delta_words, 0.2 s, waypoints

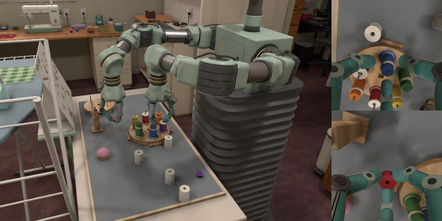R -194 550 944, -1 100 0, 99 1 10, 19, tips 0 -16 146, 15 8 146, -16 9 146. L -20 513 873, -1 100 0, -41 0 -91, 39, tips 0 28 147, 23 -13 146, -24 -14 147. Base. Camera 638, 1 48 88, 100 -2 0

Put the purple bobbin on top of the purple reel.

R right 38 up 18 away 18 cw 1 tipright 1 close 15t500508496i489494495m511494494 L right 39 down 10 near 48 ccw 3 open 4t500501500i502499500m498499500 B500500500
